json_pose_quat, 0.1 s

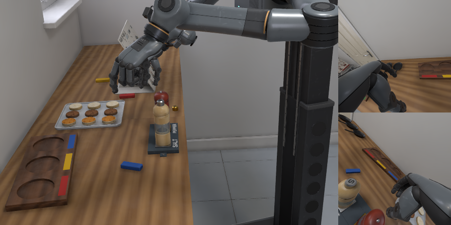R 474 -104 1059, 0 0 -100, 100 0 0, 38, tips 16 20 124, 26 74 125, 6 74 125, -13 40 67. L 601 337 1221, 7 -19 -98, -91 -42 2, 46, tips 17 -4 124, 27 -88 125, 6 -44 75, -13 -40 66. Base. Camera 751 1391 1610, -21 -89 -41, -97 25 -6
{"right": {"position": [0.474, -0.104, 1.059], "rotation": [0.001, 0.708, 0.707, 0.001], "gripper": 0.038, "thumb": [0.016, 0.020, 0.124], "index": [0.026, 0.074, 0.125], "middle": [0.006, 0.074, 0.125], "ring": [-0.013, 0.040, 0.067]}, "left": {"position": [0.601, 0.337, 1.221], "rotation": [0.062, 0.838, -0.536, 0.083], "gripper": 0.046, "thumb": [0.017, -0.004, 0.124], "index": [0.027, -0.088, 0.125], "middle": [0.006, -0.044, 0.075], "ring": [-0.013, -0.040, 0.066]}, "base": [0.000, 0.000, 0.000]}

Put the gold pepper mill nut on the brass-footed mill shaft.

{"right": {"position": [0.452, -0.141, 1.056], "rotation": [0.001, 0.752, 0.659, 0.001], "middle": [0.006, 0.075, 0.125]}, "left": {"position": [0.600, 0.337, 1.221], "thumb": [0.017, -0.003, 0.124], "ring": [-0.013, -0.040, 0.067]}}
